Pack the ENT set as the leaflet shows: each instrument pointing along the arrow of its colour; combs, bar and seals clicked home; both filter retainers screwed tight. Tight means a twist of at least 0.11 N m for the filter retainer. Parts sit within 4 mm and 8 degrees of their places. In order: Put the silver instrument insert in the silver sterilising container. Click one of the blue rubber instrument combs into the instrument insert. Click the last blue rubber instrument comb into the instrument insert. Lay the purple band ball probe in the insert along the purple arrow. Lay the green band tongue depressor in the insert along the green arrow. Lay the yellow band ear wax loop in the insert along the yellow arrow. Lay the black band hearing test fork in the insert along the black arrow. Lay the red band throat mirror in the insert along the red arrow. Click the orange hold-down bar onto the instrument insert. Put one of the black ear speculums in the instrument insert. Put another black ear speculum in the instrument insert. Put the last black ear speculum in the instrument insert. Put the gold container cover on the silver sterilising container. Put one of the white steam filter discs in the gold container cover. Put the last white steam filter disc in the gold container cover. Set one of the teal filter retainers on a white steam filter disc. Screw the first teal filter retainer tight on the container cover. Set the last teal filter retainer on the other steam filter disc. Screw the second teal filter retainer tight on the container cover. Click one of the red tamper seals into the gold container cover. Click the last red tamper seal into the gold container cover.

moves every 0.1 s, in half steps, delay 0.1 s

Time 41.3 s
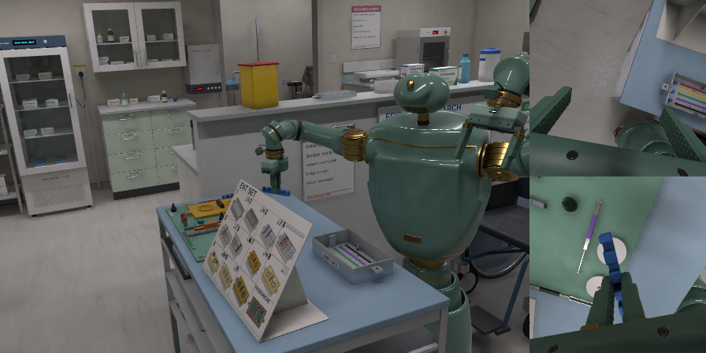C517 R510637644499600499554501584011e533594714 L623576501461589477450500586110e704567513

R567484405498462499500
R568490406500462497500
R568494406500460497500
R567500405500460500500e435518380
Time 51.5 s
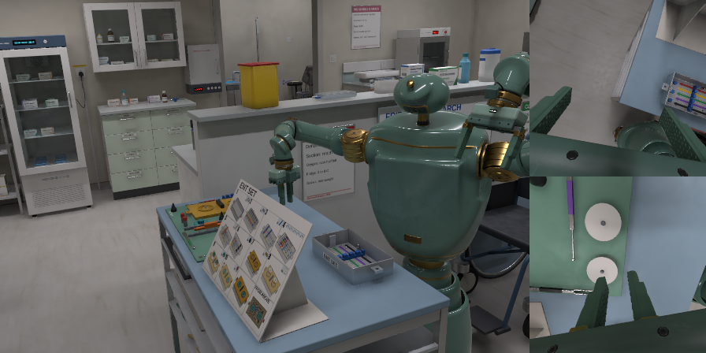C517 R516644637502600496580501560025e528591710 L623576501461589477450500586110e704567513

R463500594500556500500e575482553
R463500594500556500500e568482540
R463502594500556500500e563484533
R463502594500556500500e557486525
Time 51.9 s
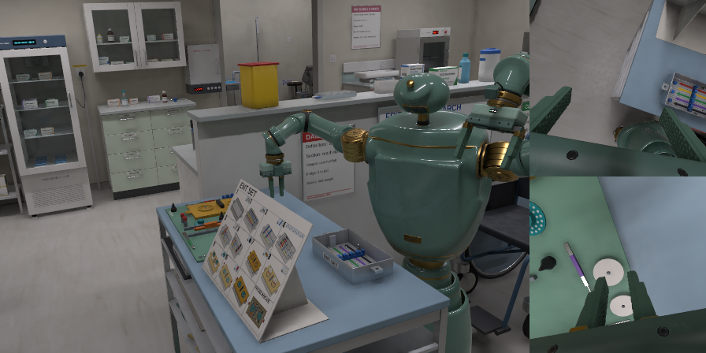C517 R508644656501600495597500523025e544586721 L623576501461589477450500586110e704567513

R460502594500556500500e548490521
R460502594500554500500e540492514
R459504593500554500500e531496512
R457506594500552500500
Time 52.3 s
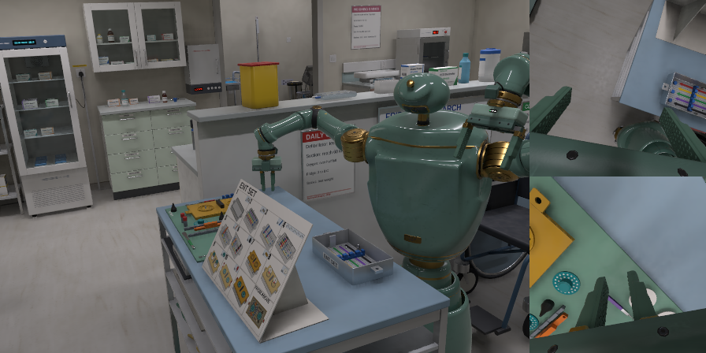C517 R499645676499600494598500483025e555584726 L623576501461589477450500586110e704567513

R455506594500552503500
R453508593500550503500
R450508593502548501500e494504498
R447508594502548501500e483510496
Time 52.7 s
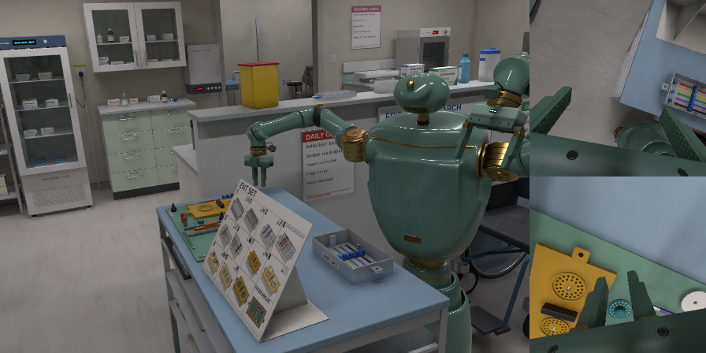C517 R490646696497600494585500447025e558583727 L623576501461589477450500586110e704567513

R443510596500546500500
R442512594500542503500
R443518590500538503500
R446522583502532501500
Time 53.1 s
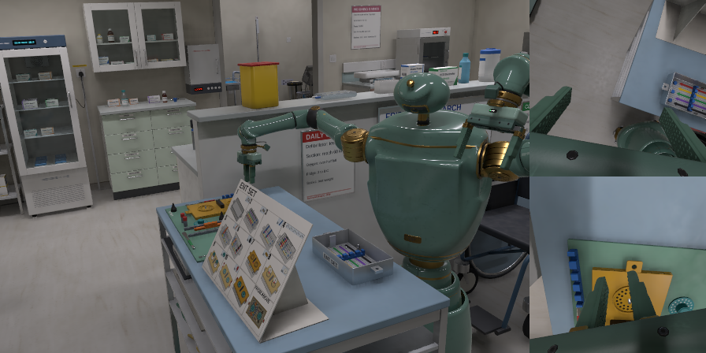C517 R479649716495600495563499422025e553585725 L623576501461589477450500586110e704567513

R461532558502524501500
R478540531503516503500
R491528511503508503500
R497510500502502501500
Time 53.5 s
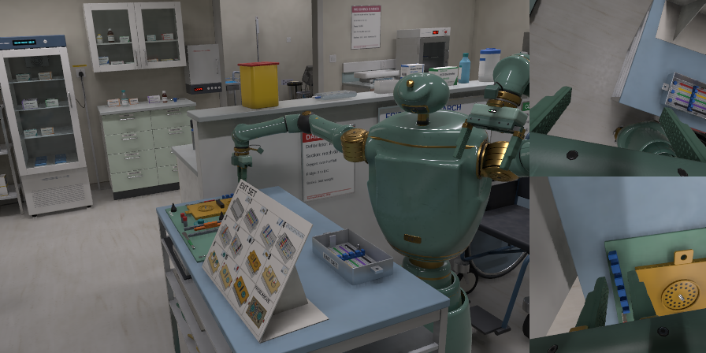C517 R470655729494600496547499412025e545589722 L623576501461589477450500586110e704567513

hold
hold
hold
hold
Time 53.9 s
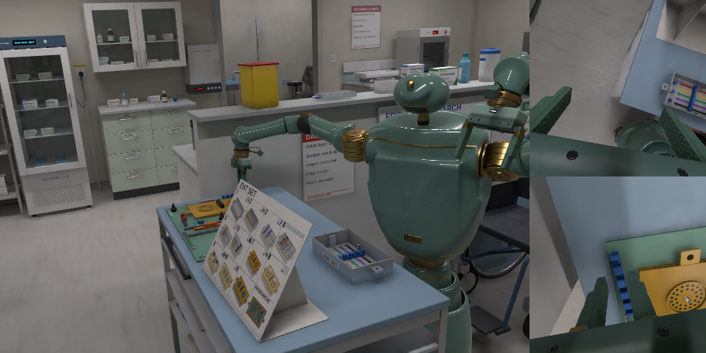C517 R470657729493600496546500411025e544589722 L623576501461589477450500586110e704567513

hold
R500500500
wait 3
R498516499
R498532499
R498536499e496520499
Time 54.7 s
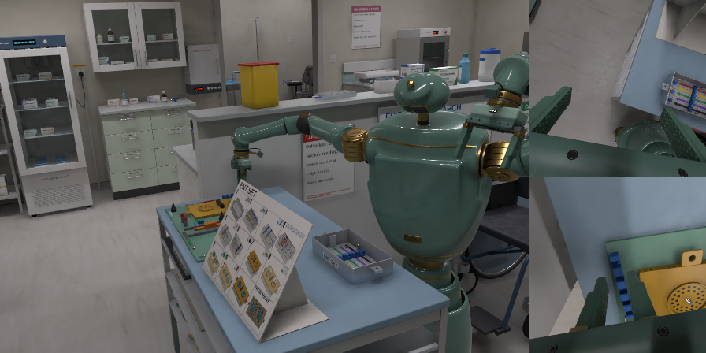C517 R470659729493600496546500411025e544590722 L623576501461589477450500586110e704567513

R500528500
R500520500
R502514501
hold
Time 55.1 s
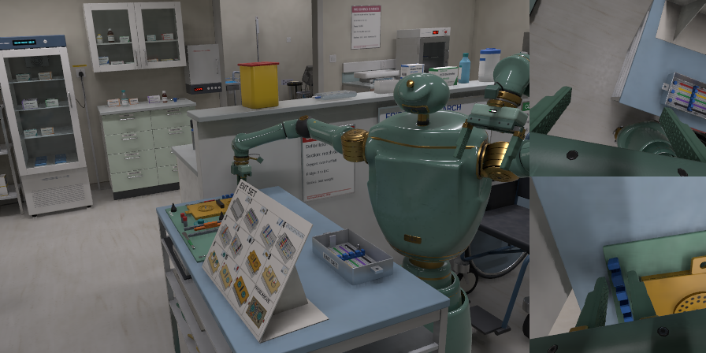C517 R469665729493600496546500411025e543593721 L623576501461589477450500586110e704567513

hold
hold
R500498500500500500475
hold
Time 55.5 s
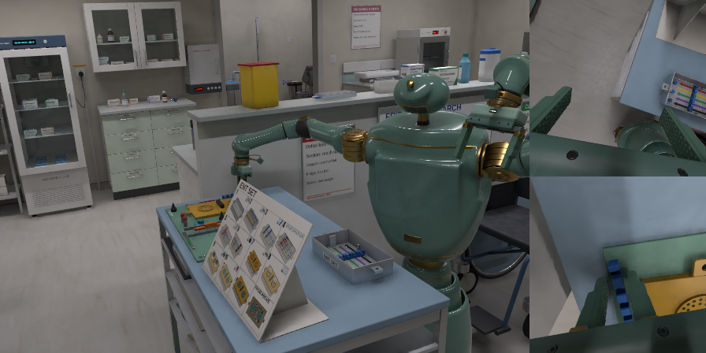C517 R470665729493600496546500411022e543593721 L623576501461589477450500586110e704567513

R500500500
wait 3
R500474500
R503446497499498502500
R509420486500492500500
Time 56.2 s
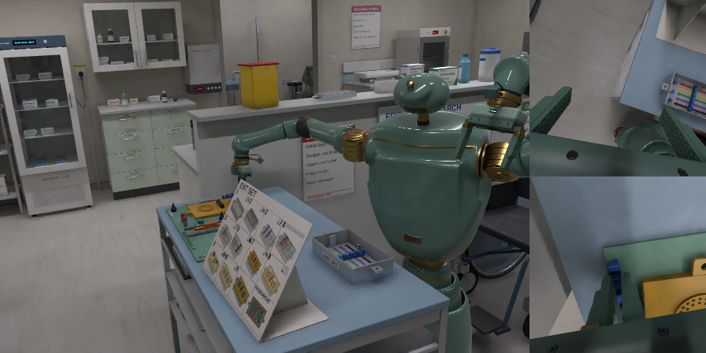C517 R469663729493600496546500411010e543592721 L623576501461589477450500586110e704567513

R517410470500482500500
R531426443500470500500
R544450417498462499500e541478516
R550470407498456499500e536488513
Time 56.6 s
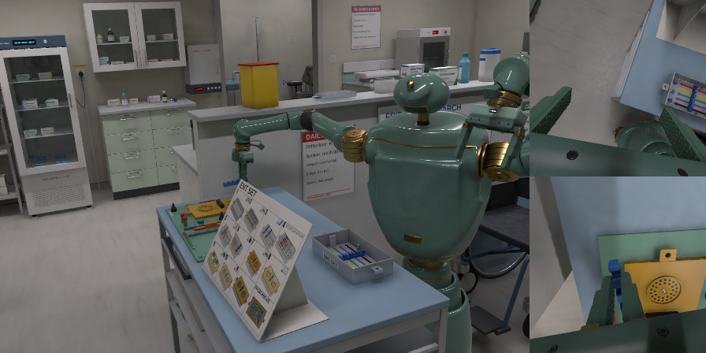C517 R473647722493600496557501418010e549585723 L623576501461589477450500586110e704567513

R550480404498452499500e528492510
R550486404497448497500e519496508
R551488405497446497500e512498504
R550490409498446499500e506502502
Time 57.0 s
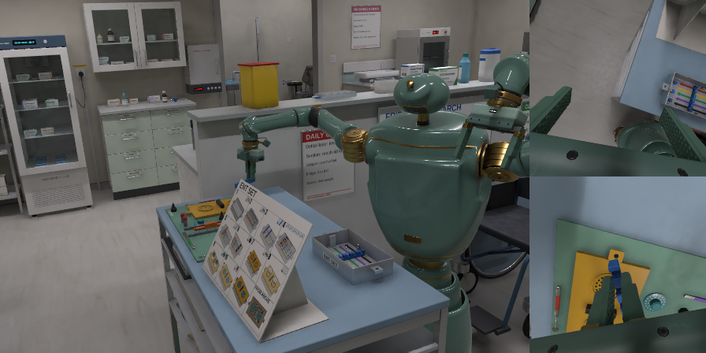C517 R483642702494600494581501441010e556583726 L623576501461589477450500586110e704567513

R547492410498444499500e496506499
R546492408498442499500e490506497
R547494410498440499500e484506495
R548496412498440499500e478508492
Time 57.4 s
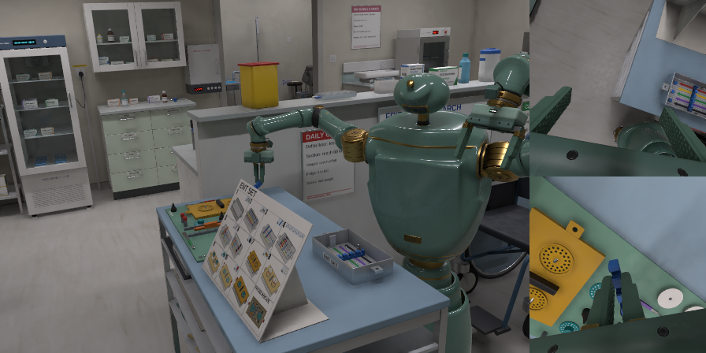C517 R493640684497600493597501477010e556584726 L623576501461589477450500586110e704567513

R548496412498440499500e470508489
R546498414498440499500e461512484
R546498414498440499500e455516482
R545500413498440499500
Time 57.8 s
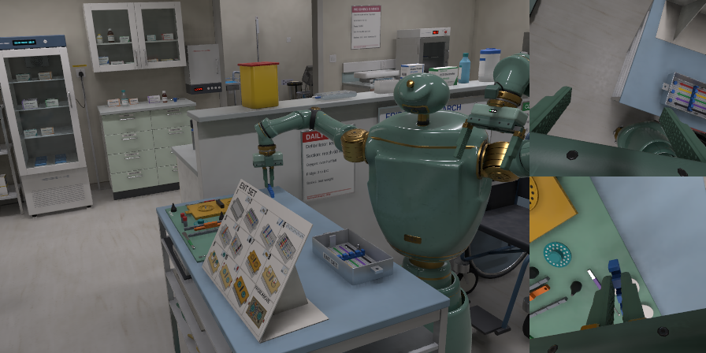C517 R503639666500600493598501520010e550585724 L623576501461589477450500586110e704567513

R545500416500438500500
R545502416500438500500
R545502416498440499500
R546504414498442499500
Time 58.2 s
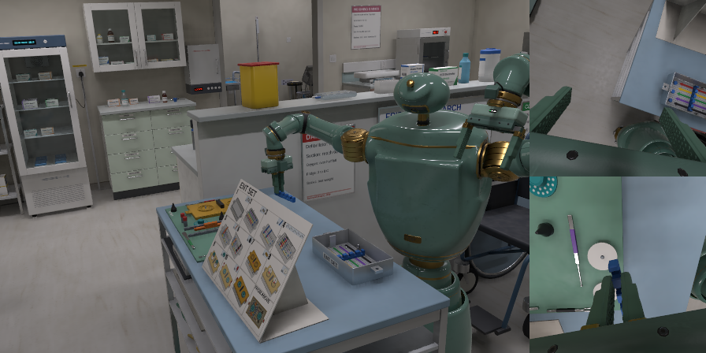C517 R512639648503600494580501560010e538588718 L623576501461589477450500586110e704567513

R545506416498442499500
R545508416498442499500
R546508414498442499500
R548510412500444500500
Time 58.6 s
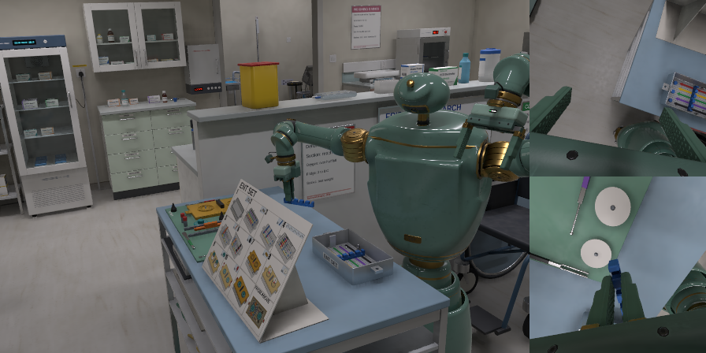C517 R521641630506600496548501588010e523593704 L623576501461589477450500586110e704567513

R549512411500444500500
R547514410497446500500e449540382
R549514408497448500500e460532378
R551516408499452502500
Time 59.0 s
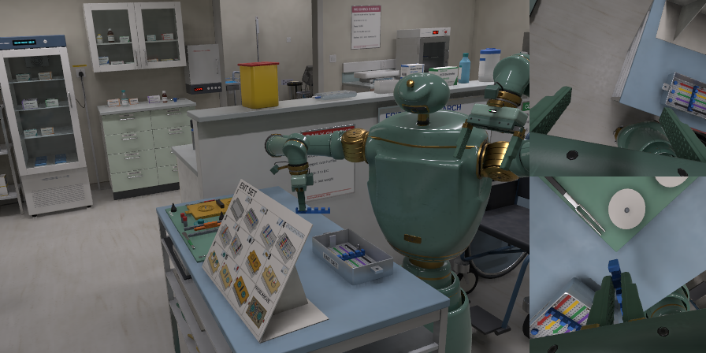C517 R531644612507600499509501600010e509603681 L623576501461589477450500586110e704567513

R551518408500454500500
R550520407498458499500
R548522412498464499500
R537526432497472500500
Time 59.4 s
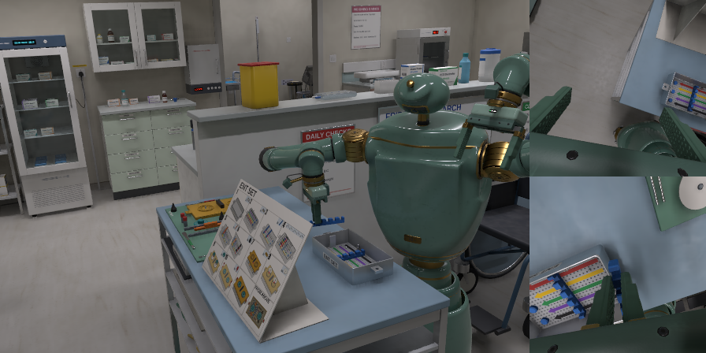C517 R541647592507600501475500597010e505609654 L623576501461589477450500586110e704567513

R525526456497482500500
R511516480498492499500
R502506494
R500500500500500500500
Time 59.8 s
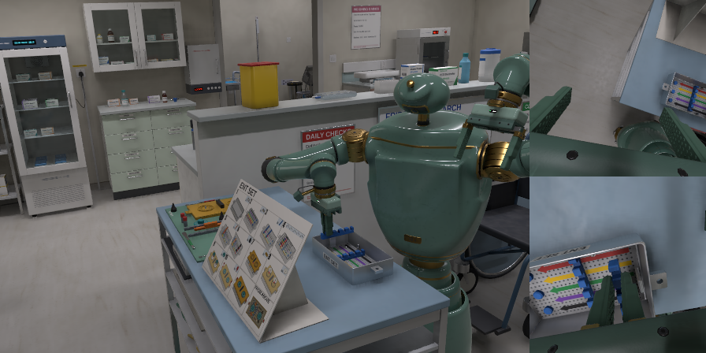C517 R547652582507600502461501592010e506614641 L623576501461589477450500586110e704567513

hold
R499502502
R499520502
R499538502
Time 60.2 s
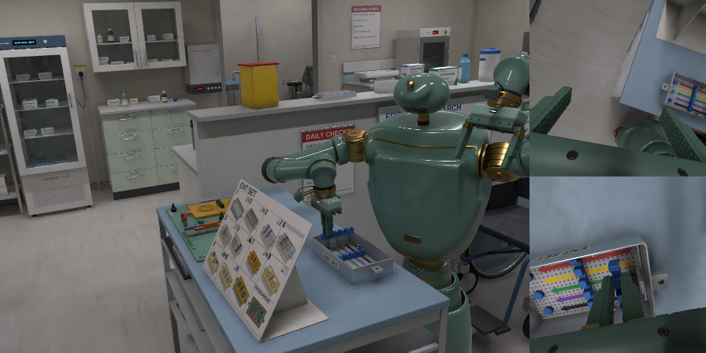C517 R547652582507600502461501592010e507615641 L623576501461589477450500586110e704567513

R499542502499500502500
R499538502
R502530501
R502522501
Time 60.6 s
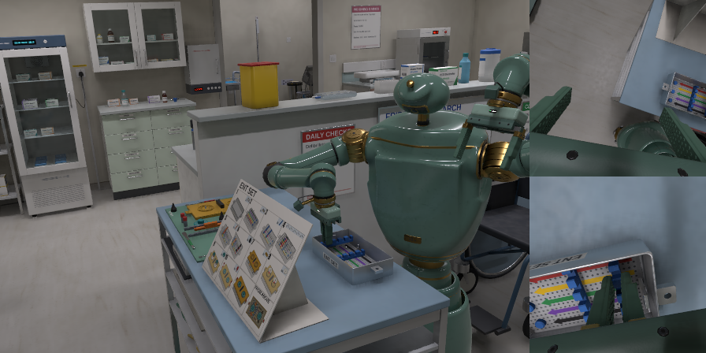C517 R547660582507600501461501592010e508620642 L623576501461589477450500586110e704567513

R500516500e506520505
R499510502
R500506503
R500504500
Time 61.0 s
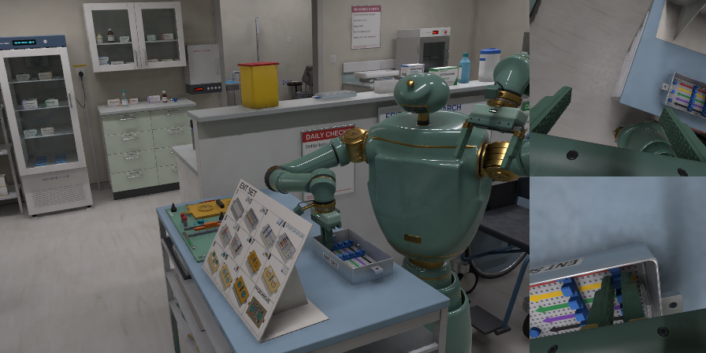C517 R547664582507600501461501592011e509624643 L623576501461589477450500586110e704567513

hold
hold
R502504501
R502508501
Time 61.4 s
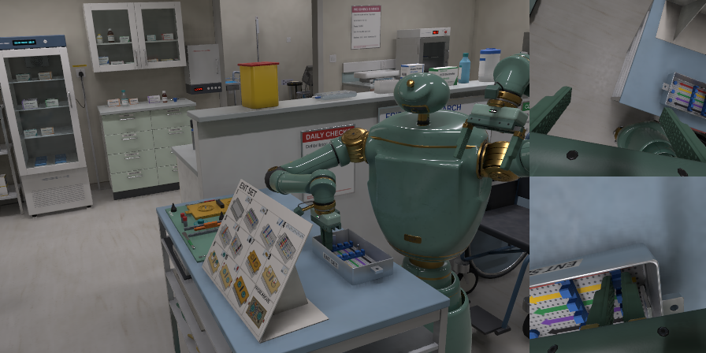C517 R547664582507600501461501592011e509624643 L623576501461589477450500586110e704567513

R502514501
R502516501
R502516501
hold
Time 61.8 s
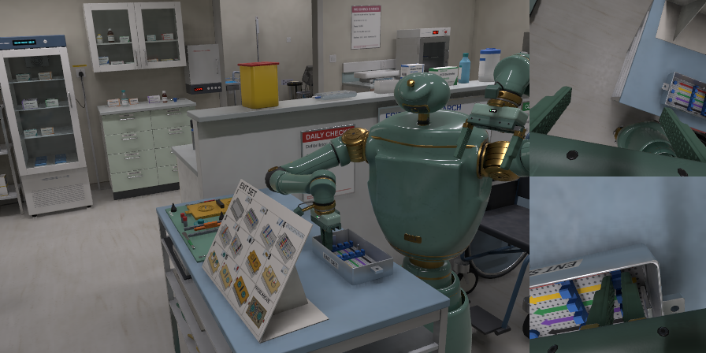C517 R547665582507600501461502592011e509625643 L624576501461589477450500586110e704567513

R502512501
R502506501
R502502501
R502500501
R502498501
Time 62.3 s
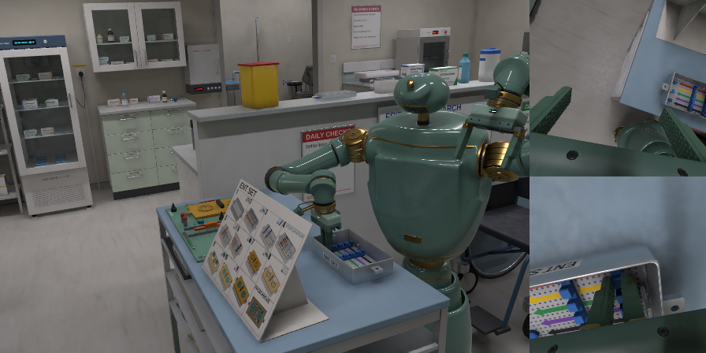C517 R547665582507600501461501592011e509624643 L623576501461589477450500586110e704567513

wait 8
R502498501
hold
hold
hold
hold
hold
hold
R502496501
hold
R500496500
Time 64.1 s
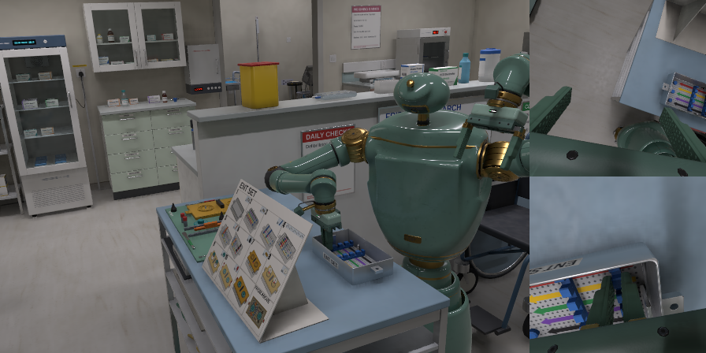C517 R547664582506600501461501592011e509624643 L623576501461589477450500586110e704567513

hold
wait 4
R500496503
R500492503
R500490500
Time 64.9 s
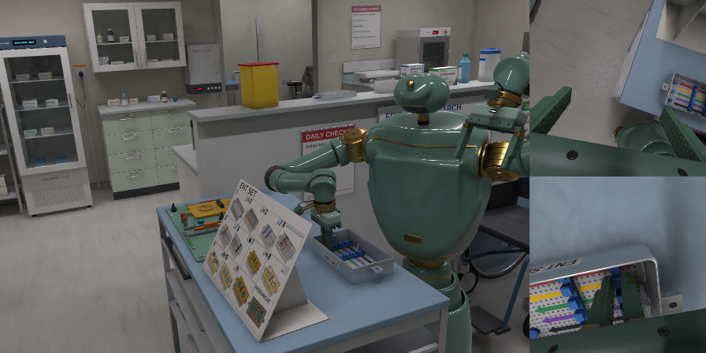C517 R547663582507600501461501592011e509624643 L623576501461589477450500586110e704567513

R500492500
hold
hold
hold
R502504501
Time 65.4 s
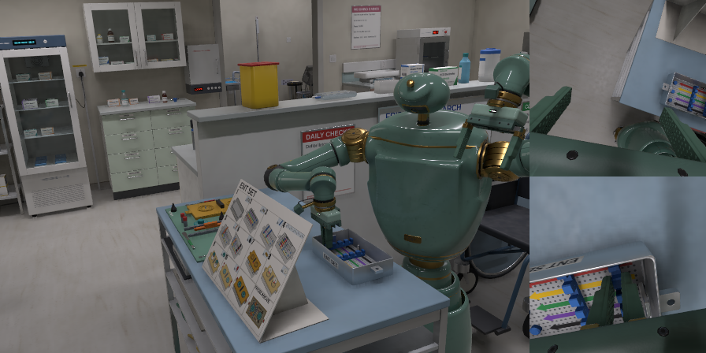C517 R547662582506600501461501592011e508622643 L623576501461589477450500586110e704567513

R502512501
R502516501
R500518500
R500516500
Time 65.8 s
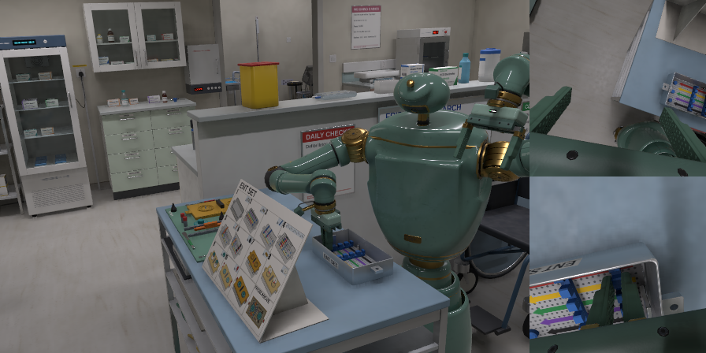C517 R547665582507600501461501592011e509624643 L623576501461589477450500586110e704567513

R500520500
hold
hold
R500514500
R500508500
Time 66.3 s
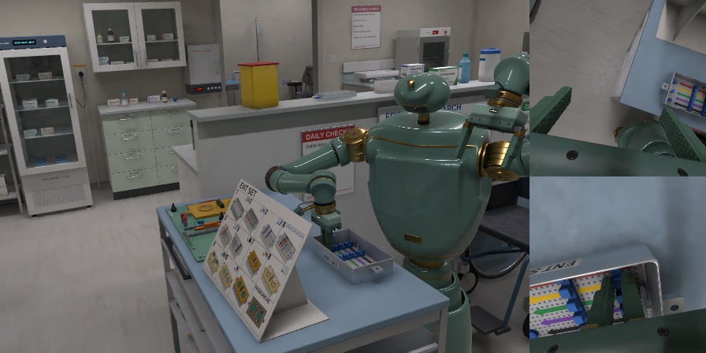C517 R547665582507600501461502592011e509624643 L624576501461589477450500586110e704567513

R500502500
R500498500
hold
hold
hold
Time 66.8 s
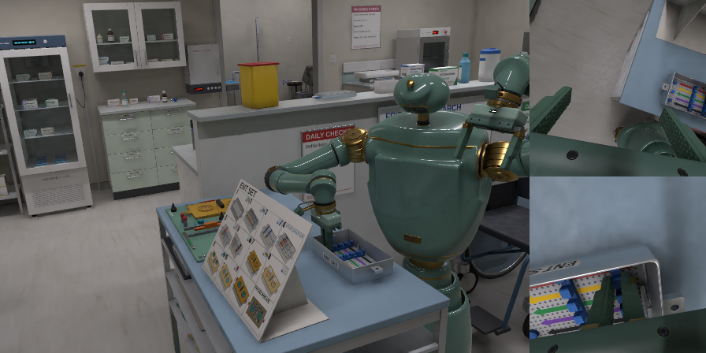C517 R547665582507600501461501592011e509624643 L623576501461589477450500586110e704567513

hold
hold
hold
R500496503
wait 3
R500500500
hold
hold
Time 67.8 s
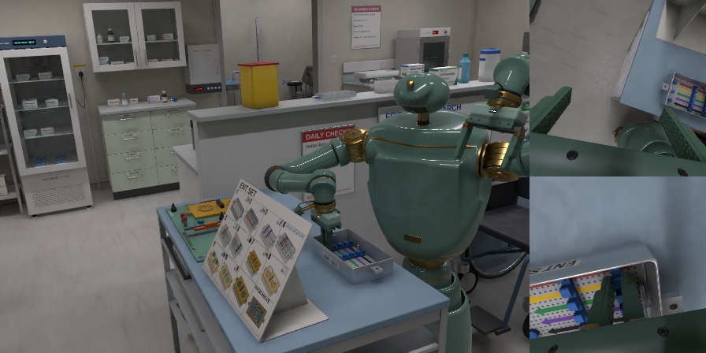C517 R547664582507600501461501592011e509624643 L623576501461589477450500586110e704567513

R502498501
R502496501
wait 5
R500498500
R500496500
